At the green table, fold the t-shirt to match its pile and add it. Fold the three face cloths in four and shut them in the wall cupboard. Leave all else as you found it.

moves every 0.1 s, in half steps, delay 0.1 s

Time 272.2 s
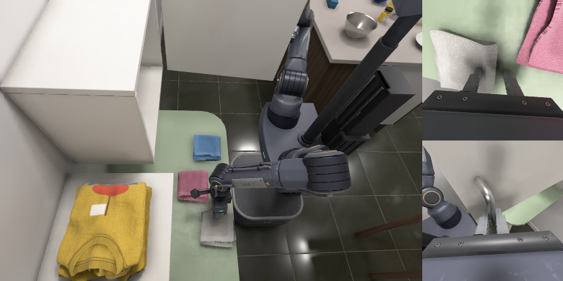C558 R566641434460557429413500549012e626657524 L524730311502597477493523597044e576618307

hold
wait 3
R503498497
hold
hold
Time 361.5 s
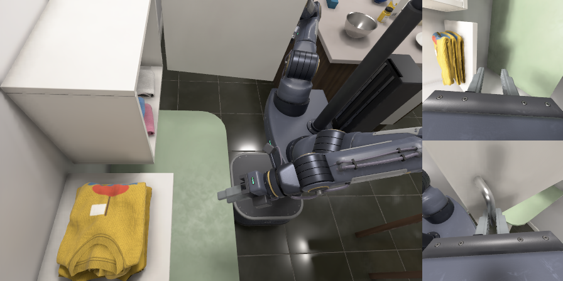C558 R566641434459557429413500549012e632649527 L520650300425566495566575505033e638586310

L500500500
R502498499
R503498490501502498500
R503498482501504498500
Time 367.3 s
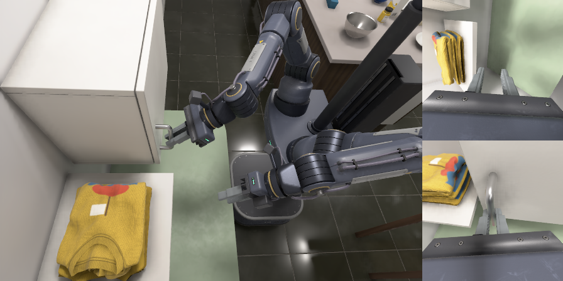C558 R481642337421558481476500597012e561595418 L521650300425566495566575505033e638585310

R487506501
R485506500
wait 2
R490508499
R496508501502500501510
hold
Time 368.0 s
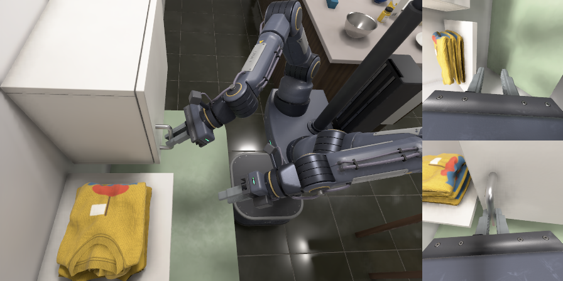C558 R481642337421558481476500597012e561595418 L520650300425566495566575505033e638585310

R496508499
hold
hold
R499500504
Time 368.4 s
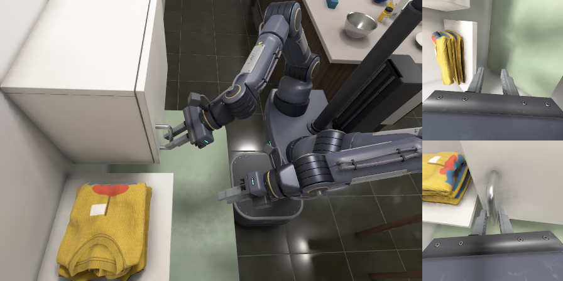C558 R480643336421559481476499597022e560595417 L520650299425566495566575505033e638586310

R505496505499500502512
hold
hold
hold
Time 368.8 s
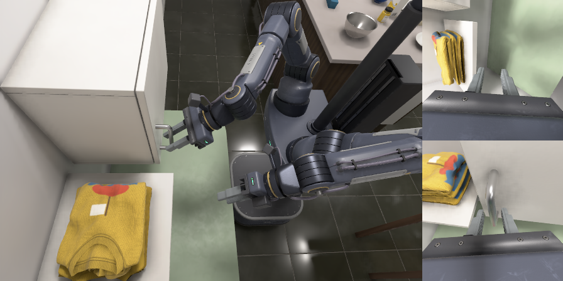C558 R480643336421558481476500597034e561595417 L520650299425566495566575505033e638586310

R503498503
hold
R503496503500500500503
R505494503
R511492505500500500504
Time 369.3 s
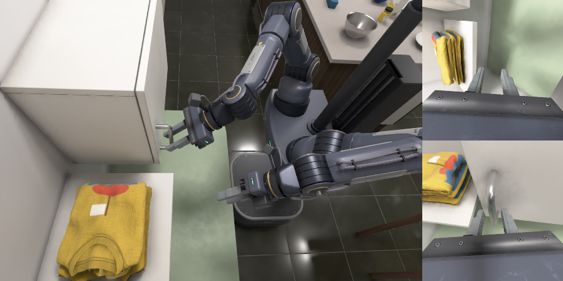C558 R480643337421558481476499597034e561595417 L520650299425566495566575505033e638586310

R519486507
R525480508500500500503
R527480509
R529482510500500500504
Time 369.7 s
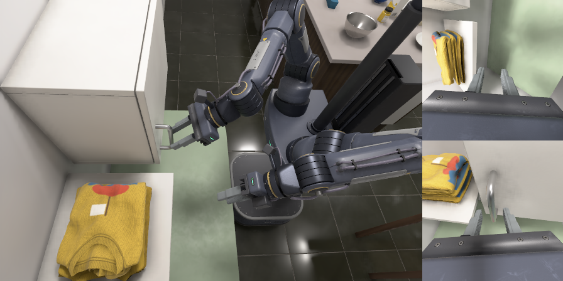C558 R485639338421558481476499597041e564592419 L520650300425566495566575505033e638586310

R535476509
R542470513500500500505
R544470522
R541476531500500500504
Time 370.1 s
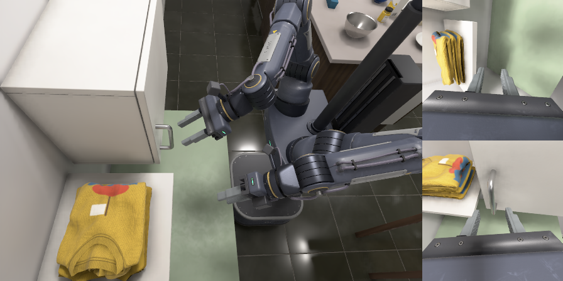C558 R493634341421558481476499597050e569587424 L520650299425566495566575505033e638586310

R542478536
R540480535500500500505
R540480535
R538482535
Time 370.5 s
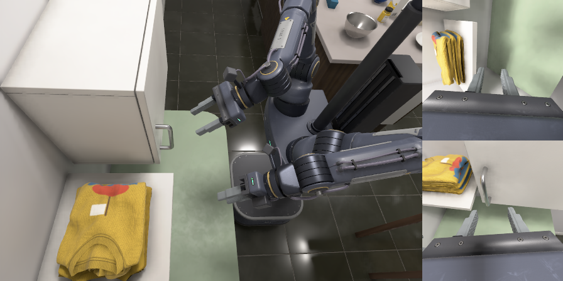C558 R502630348421558481476499597059e575582432 L520650299425566495566575505033e638586310

R528486528
R518492517
R508496508
hold
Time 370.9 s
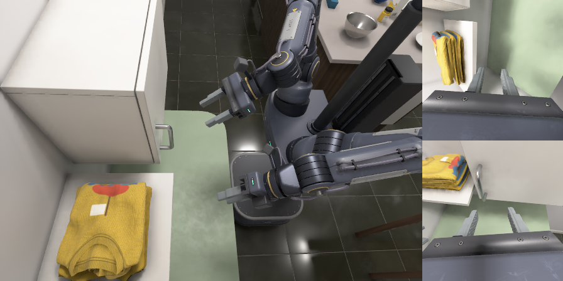C558 R506628352421558481476499597059e578580436 L520650299425566495566575505033e638585310

hold
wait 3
R503498505
R502498507
hold
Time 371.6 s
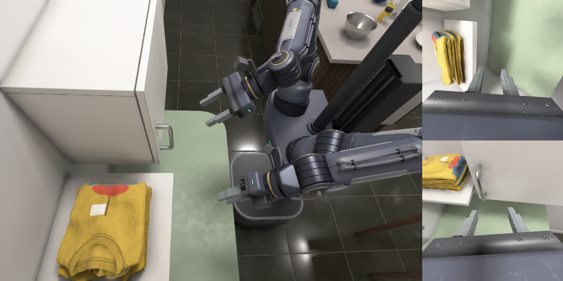C558 R506628352421558481476499597059e578580436 L520650299425566495566575505033e638585310

hold
hold
hold
hold
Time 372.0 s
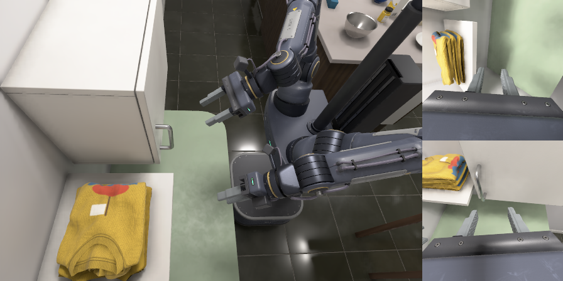C558 R506628352421558481476499597059e578580436 L520650299425566495566575505033e638585310

hold
hold
hold
hold
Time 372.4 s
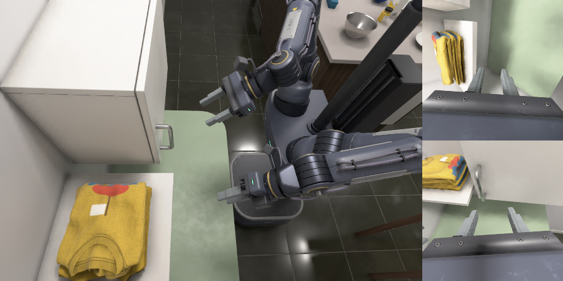C558 R506628352421558481476499597059e578580436 L520650299425566495566575505033e638585310

done
